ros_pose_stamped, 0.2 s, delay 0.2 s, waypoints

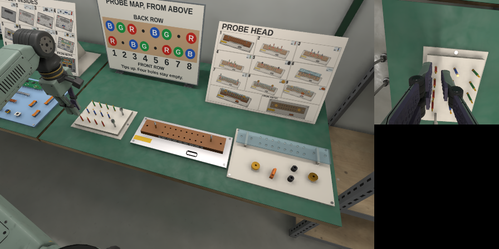R 655 415 82, 0 0 -100, 100 9 0, 14. Base. Camera 280 -122 621, 60 20 -77, 30 -95 -1
pose: {position: {x: 0.6547, y: 0.4147, z: 0.0818}, orientation: {x: 0.676, y: 0.737, z: 0.001, w: 0.001}}
gripper: {position: 0.0139}
base: {forward: 0.0000, left: 0.0000, turn_left: 0.000}

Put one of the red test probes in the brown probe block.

pose: {position: {x: 0.6550, y: 0.4145, z: 0.0772}, orientation: {x: 0.681, y: 0.732, z: 0.001, w: 0.001}}
base: {forward: 0.0001, left: -0.0004, turn_left: 0.000}
